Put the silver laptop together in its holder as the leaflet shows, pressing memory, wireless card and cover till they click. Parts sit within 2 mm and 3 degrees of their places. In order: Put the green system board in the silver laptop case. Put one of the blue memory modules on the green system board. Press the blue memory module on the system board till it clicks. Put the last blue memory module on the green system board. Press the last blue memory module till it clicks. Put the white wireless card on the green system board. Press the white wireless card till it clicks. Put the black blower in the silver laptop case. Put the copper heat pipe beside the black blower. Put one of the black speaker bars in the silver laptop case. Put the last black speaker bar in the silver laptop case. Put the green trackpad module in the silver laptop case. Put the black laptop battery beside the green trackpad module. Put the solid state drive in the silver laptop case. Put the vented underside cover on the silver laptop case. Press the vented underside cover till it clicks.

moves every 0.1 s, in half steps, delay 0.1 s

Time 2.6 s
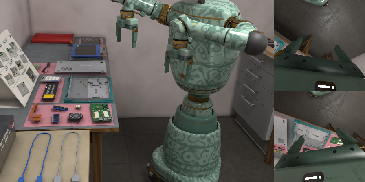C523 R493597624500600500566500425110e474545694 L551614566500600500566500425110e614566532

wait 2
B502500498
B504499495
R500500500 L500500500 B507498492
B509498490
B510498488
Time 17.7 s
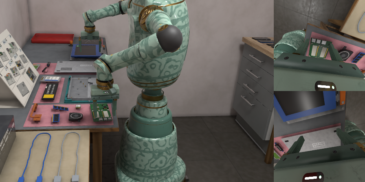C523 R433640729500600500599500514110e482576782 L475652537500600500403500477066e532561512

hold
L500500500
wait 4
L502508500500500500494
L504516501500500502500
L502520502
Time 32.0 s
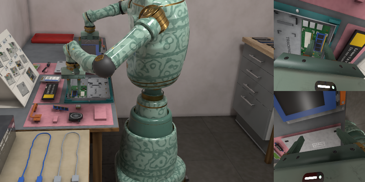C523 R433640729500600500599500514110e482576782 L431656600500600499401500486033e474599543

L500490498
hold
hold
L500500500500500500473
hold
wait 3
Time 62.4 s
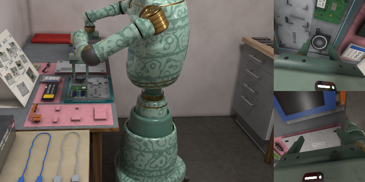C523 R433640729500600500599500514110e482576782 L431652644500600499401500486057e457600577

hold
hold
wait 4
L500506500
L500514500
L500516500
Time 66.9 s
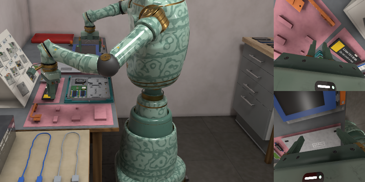C523 R433640729500600500599500514110e482576782 L412646564500600500446500584022e478596536

L479500408500536502500
L480498412498536500500
L481500421498534500500
L484510439500526502500
L490520458500518502500
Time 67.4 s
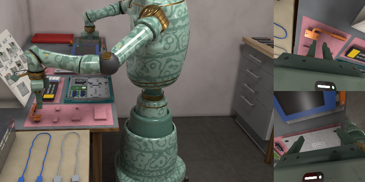C523 R433640729500600500599500514110e482576782 L406646540500600500477500597022e478593535

L493518477498512500500
L497510492
L500504500
L500502500500500502500
hold
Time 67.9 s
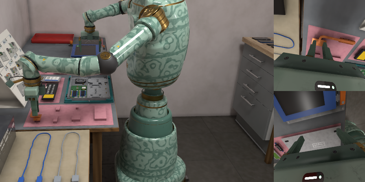C523 R433640729500600500599500514110e482576782 L404650534500600500486500599022e477594537

hold
hold
L502498500
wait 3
L502508500500500500494
L502516498502500502500
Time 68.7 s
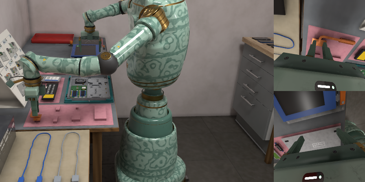C523 R433640729500600500599500514110e482576782 L404650533500600500486500599022e477594536

L502518498
L500514500
L500508500
L500502500
hold
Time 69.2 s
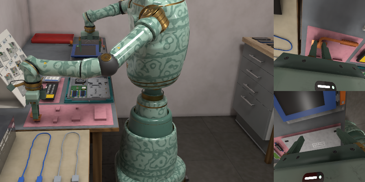C523 R433640729500600500599500514110e482576782 L404654533499600501486499599016e477596537

L500500500500500500490
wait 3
L502500500500500500497
hold
hold
L502486502
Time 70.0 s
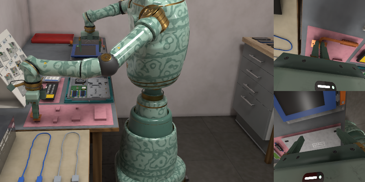C523 R433640729500600500599500514110e482576782 L404654533499600501486499599006e477596537

L503472508
L508462529
L515462551
L524474572
L528490589
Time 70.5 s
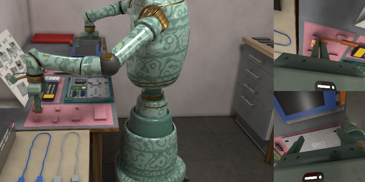C523 R433640729500600500599500514110e482576782 L406647539499600500486500599006e479594534

L531498597
L532500602
L532500602
L532500602
L532498602
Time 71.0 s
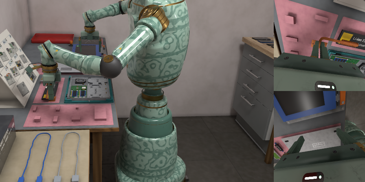C523 R433640729500600500599500514110e482576782 L414646565498600500486500599006e481597535

L532498602
L532498600
L532498602e472514538
L532498602500500498500e469514544
L531500597
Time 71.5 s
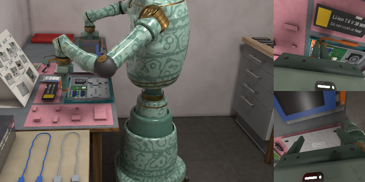C523 R433640729500600500599500514110e482576782 L422646592499600500486500599006e475600542

L527502591
L525506580
L520516559
L513524536
L508520517
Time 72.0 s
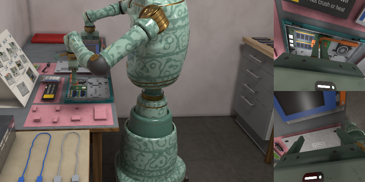C523 R433640729500600500599500514110e482576782 L430649615500600499486501599006e468604556

L503512507
hold
hold
hold
hold
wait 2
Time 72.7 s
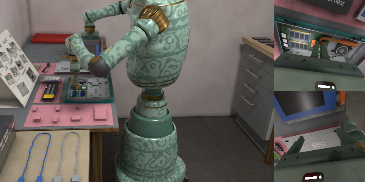C523 R433640729500600500599500514110e482576782 L430652617500600500486500599006e468605556

hold
L502506498
L504514499502502500500
L502514500
L500510500
L502508500
L502508500
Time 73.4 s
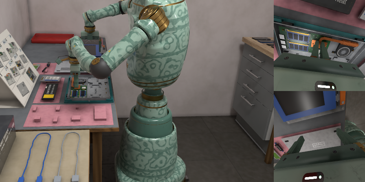C523 R433640729500600500599500514110e482576782 L430655617500600500487500599006e470607556

hold
hold
hold
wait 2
L500500500500500500506
hold
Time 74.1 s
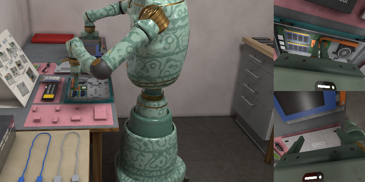C523 R433640729500600500599500514110e482576782 L430656617500600500487500599009e470607556

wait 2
L500494500
L500484500
L500472500
L502458500e489482494
L500456498
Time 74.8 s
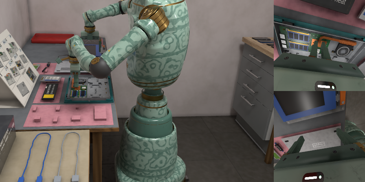C523 R433640729500600500599500514110e482576782 L430653617500600500487500599012e469605556

L500466498
L500480498
hold
hold
hold
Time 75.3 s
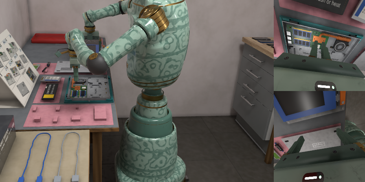C523 R433640729500600500599500514110e482576782 L430645617500600500487500599012e466601555

B500500504
B499500516
L500498500 B499500533
B499500549
B498500560
B498500565
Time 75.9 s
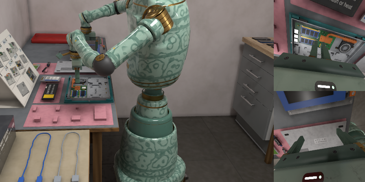C523 R427640720500600500597500523110e471576777 L434645608500600500478500598012e476601549

B498500564
B498500558
B498500548
B499500533
B499500516
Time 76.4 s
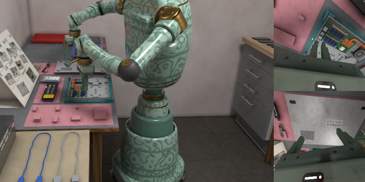C523 R416640695500600500590500544110e445576760 L448645587500600500457500590012e501601540

hold
hold
hold
hold
R495500502500494500460 L501484498
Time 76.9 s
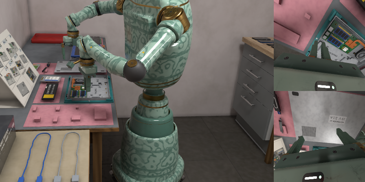C523 R415640692500600500588500547110e443576758 L450645585500600500455500589012e504601539

R486502506500488500460 L505466496500496500540
R475502509500478500460 L516462483500486500540
R465504511500470500500 L527468471500476500532
R459504513500466500500 L534482461500468500500
R457504513500464500500 L540494458501464498500
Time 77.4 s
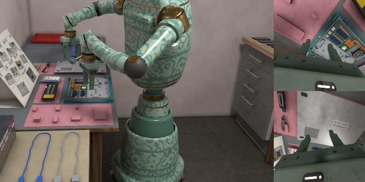C523 R409641693501600500580500560064e442577757 L453638582499600500446499584059e506595534

R456506515500462500500 L541498456501462498500
R456506515499462502500 L542500454500462500500
R457504513499462502500 L542500454498462499500
R457504513500462500500 L542500454499460497500
R456506515500462500500 L542500454501460498500e558490476
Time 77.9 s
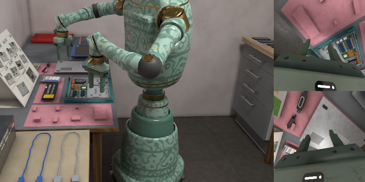C523 R397643697500600500554500584064e441580755 L464637570499600500420499560059e519591524

R456506515500462500500 L541500456500462500500
R456504515499462502500 L542500454498462499500
R456504515499462502500 L542498454501462498500
R456506515500464500500 L542498454501462498500
R457506513500464500500 L542500454498462499500
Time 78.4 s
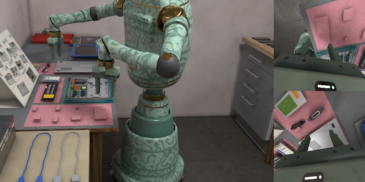C523 R385644701500600499521501598064e438584751 L475637557499600500404499527059e536587518

R459506513499464502500 L542500454498462499500
R462508512499466502500 L541500456500462500500
R469518511500474500500 L542500454501462498500
R480528508502482501500 L542500454501464498500
R489526503 L539498455500462500500
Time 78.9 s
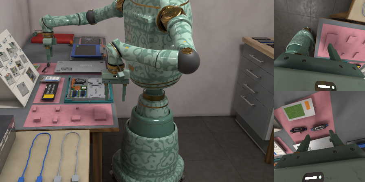C523 R374647704501600498490502600064e435589744 L486637545500600500400500491059e552581515

R496516503499496502500 L541498456498462499500
L538500459498466499500
L532502465500472500500
L525506475500480500500
L517508484500486500500
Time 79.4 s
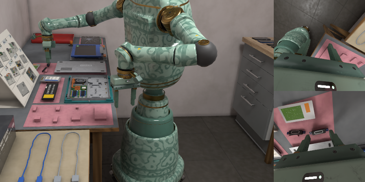C523 R372651705500600498486502599064e435591743 L496637534500600500409500459059e566573516

L509506491
hold
L500500500
hold
hold
R497508496500500500493
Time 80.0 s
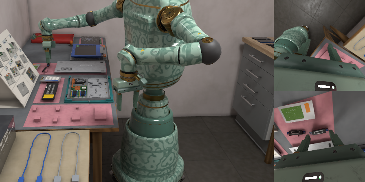C523 R372651705500600498486502599064e435591743 L499639531500600500411500454059e568571516

R496516495
R497518496
R500514500
R502508501
hold
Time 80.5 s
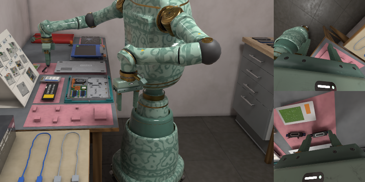C523 R372655704500600499486501599057e434593741 L499639531500600500411500454059e568571516

hold
R500500500500500500489
R500500500
hold
hold
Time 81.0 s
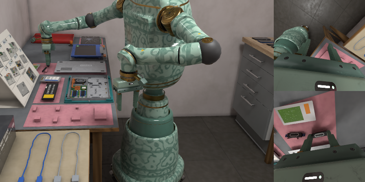C523 R372655704500600499486501599049e434593741 L499639531500600500411500454059e568571516

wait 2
R501484498
R507470495
R523458483 L502500501500498500500
R542456468
R559470452
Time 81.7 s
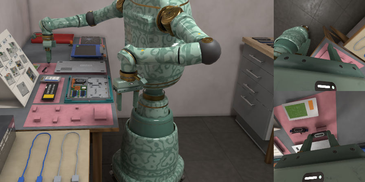C523 R375649701500600499486501599049e434591743 L499639531500600500412500453059e568571516

R574488442 L500498500
R581498436
R584500436
R583500433500500500500
R584500431
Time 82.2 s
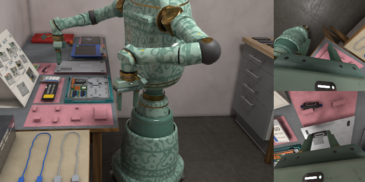C523 R395646685500600499486501599049e436589746 L499639531500600500412500453059e568571516

R583500433
R583500433
R583500433
R583500433
R582500435
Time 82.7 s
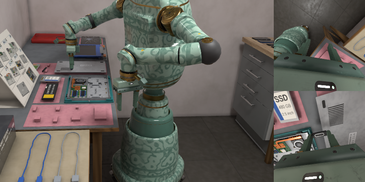C523 R418646667500600499486500599049e434594740 L499639531500600500412500453059e568571516

R584498436e485534442
R585498434498502499500
R583500433
R582500435
R582498435
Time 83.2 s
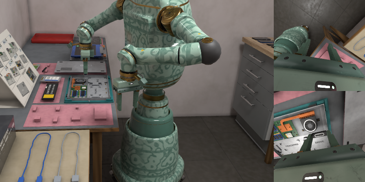C523 R440646650500600499486501599049e429602723 L499639531500600500412500453059e568571516

R583498433
R582500435e499520402
R577504439e510520408
R569508446e515518420
R550520461
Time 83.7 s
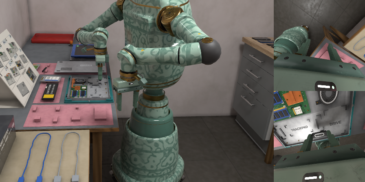C523 R462647632500600500486500599049e428607697 L499639531500600500412500453059e568571516

R530528477
R515524490
R506514497
hold
hold
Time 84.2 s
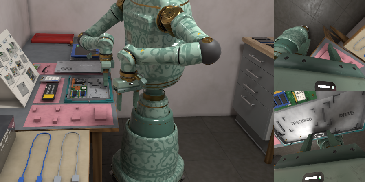C523 R468652628500600499487501599049e432612689 L499639531500600500412500453059e568571516

hold
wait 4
R502506505
R502512510501498498500
R501514507
R501512503
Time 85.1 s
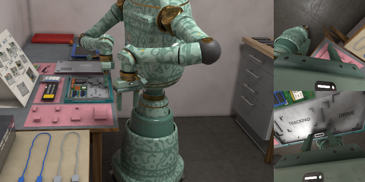C523 R468654629501600500486501599049e433613691 L499639531500600500412500453059e568571516

R502508501
R502506501
hold
hold
R500500500
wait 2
R500500500500500500505
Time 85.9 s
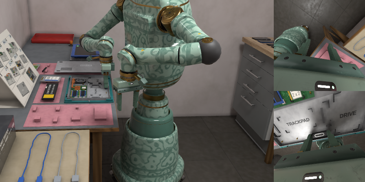C523 R468656629501600500486501599049e434615692 L499639531500600500412500453059e568571516

hold
hold
hold
R499492502
R496478503
R485462508498502499500
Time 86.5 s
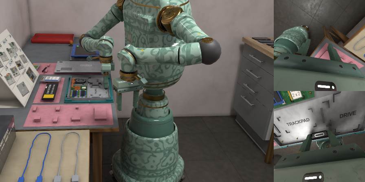C523 R468655629501600500486501599054e434614692 L499639531500600500412500453059e568571516

R465452520e470468523
R442460533501502498532e473470547
R423480543501504498500
R410496550501506498500
R407502553501504498500
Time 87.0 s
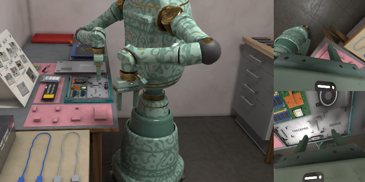C523 R456646635502600499488501599086e427607701 L499639531500600500412500453059e568571516

R407500553501504498500e505486577
R407500553501504498500e509486568
R407500553501506498500e509484561
R407500553501506498500
R408500551
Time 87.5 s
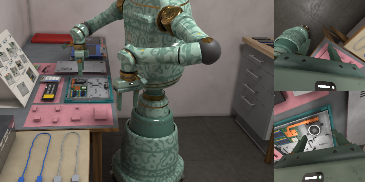C523 R430646649505600499492501600086e429602722 L499639531500600500412500453059e568571516

R408500551500504500500
R409500552501506498500
R409498552501506498500
R408498551500504500500
R407500553500504500500
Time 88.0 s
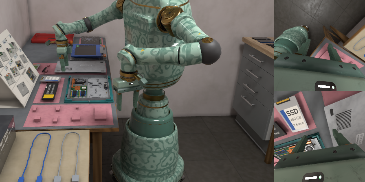C523 R405646663507600499497501600086e430597730 L499639531500600500412500453059e568571516

R408500551500504500500e495498493
R408500551500504500500e490500484
R411504548501506498500e488498476
R418510545
R436522536502502501500
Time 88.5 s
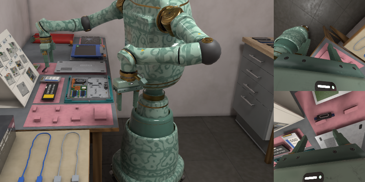C523 R380647677509600498501502600086e427596728 L499639531500600500412500453059e568571516

R458534523502502501500
R478532511
R492522503
R498512499
hold
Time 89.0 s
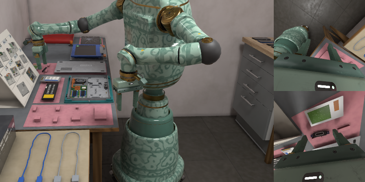C523 R369653683510600498503502600086e426597722 L498639531500600500412500453059e568571516

hold
hold
hold
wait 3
R502506501501500503494
R504512500500500504500
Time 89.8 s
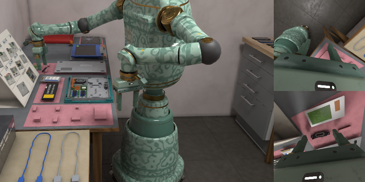C523 R369654682509600499503501600086e426598722 L499639531500600500412500453059e568571516

R504516500
R502516501
R501512498
hold
hold
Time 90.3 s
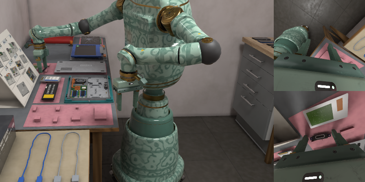C523 R370658682507600498503501600080e427600722 L498639531500600500412500453059e568571516

R501498503502500501488
hold
hold
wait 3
R500484500499500502500
R504470500498500504500
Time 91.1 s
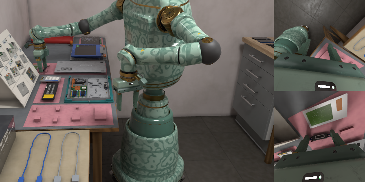C523 R370658682507600499503501600071e427599722 L499639531500600500412500453059e568571516

R513456505499498511500
R523450508500498518500
R533466511499496524500
R540490514498494530500
R546500515498494533500
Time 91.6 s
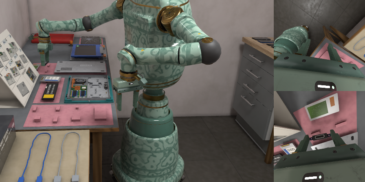C523 R375648684491600498500502600071e434596738 L499639531500600500412500453059e568571516

R546500515498494533500
R546500515498492535500
R545500513498492535500
R545498513497494535500
R547498513498494533500
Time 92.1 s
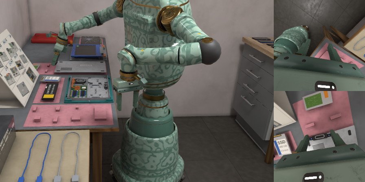C523 R387648688462592495495503600071e444591753 L499639531500600500412500453059e568571516

R547498513498492533500
R545496513498492533500
R539496512498494530500
R532498508499496524500
R522508505500496518500
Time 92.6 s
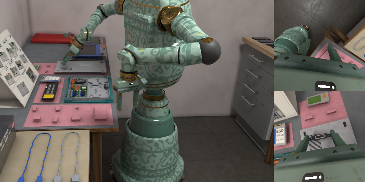C523 R399648691436577491488502599071e451581762 L499639531500600500412500453059e568571516

R513520505501498512500
R507522504499498506500
R504518502
R502514501500500500500
R500510500
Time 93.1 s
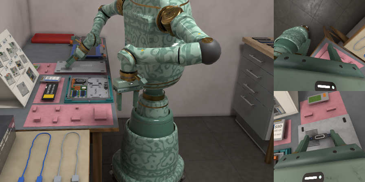C523 R403652692429570489486501599071e454583763 L499639531500600500412500453059e568571516

hold
hold
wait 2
R500498500500500500507
hold
hold
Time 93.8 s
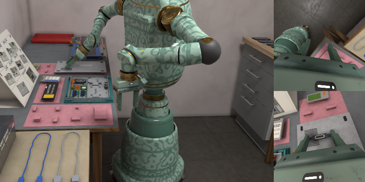C523 R403654692430570489486501599076e454584763 L499639531500600500412500453059e568571516

hold
hold
R500488500501500498500
R500476500500500496486
R500476500502500488500
R501484503504500480500
